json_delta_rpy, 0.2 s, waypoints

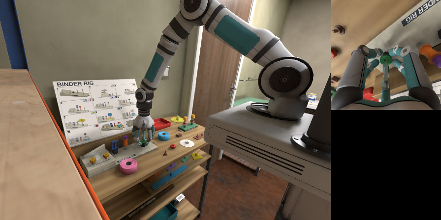R 547 142 43, 0 0 -100, 100 -1 0, 36, tips 0 -26 147, 24 -8 146, 16 21 147, -15 22 147, -25 -8 147. Base. Camera -32 563 458, 68 -66 -31, -68 -73 7

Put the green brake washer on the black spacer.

{"arm": {"position": {"x": -0.4, "y": 0.0, "z": 15.2}, "thumb": {"thumb_x": 0.0, "thumb_y": 0.3, "thumb_z": 0.0}, "index": {"index_x": 0.0, "index_y": -0.2, "index_z": 0.0}, "middle": {"middle_x": 0.2, "middle_y": 0.1, "middle_z": 0.0}, "ring": {"ring_x": 0.4, "ring_y": -1.0, "ring_z": 0.0}, "little": {"little_x": 0.4, "little_y": 0.5, "little_z": 0.1}}, "base": {"forward": 0.0, "left": 0.1, "turn_left": 0.0}}
